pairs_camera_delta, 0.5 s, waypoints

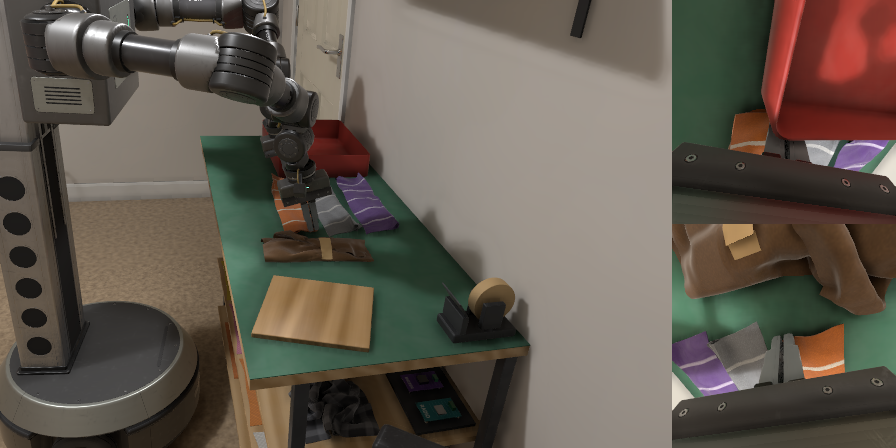R -54 1 1320, 17 85 50, -95 27 -13, 2. L -126 -137 1583, 17 85 50, 95 -27 13, 2. Base. Camera 608, 8 -89 -44

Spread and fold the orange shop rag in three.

R: position x=+13 y=-4 z=+2 rotation rx=+0.7 ry=+1.2 rz=-2.1 grip=+28 | L: position x=+12 y=-2 z=+2 rotation rx=+0.5 ry=+1.0 rz=-2.0 grip=+27 | base forward=+0 left=+0 turn_left=+0.0
